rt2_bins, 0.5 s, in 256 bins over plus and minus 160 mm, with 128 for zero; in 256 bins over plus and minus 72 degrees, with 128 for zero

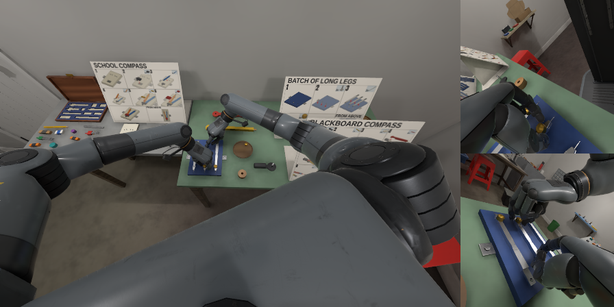R 542 -135 20, -2 15 -99, -14 98 15, 0, tips 35 77 94, 30 110 121, 6 40 65, -13 38 59. L 429 -36 33, 0 0 -100, 66 75 0, 9, tips 17 -28 124, 25 -63 124, 6 -44 65, -13 -42 58. Base. Head -24 61. Camera 109 -26 696, 44 -19 -88, -40 -92 0

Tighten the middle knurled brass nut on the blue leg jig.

0 128 128 128 128 128 128 255 128 128 128 128 128 127 128 128 128 128 128 128 130 126 128 128 128 185 229 128 128 128 128 128 128 128 128 133 128 129 132 128 128 128 128 128
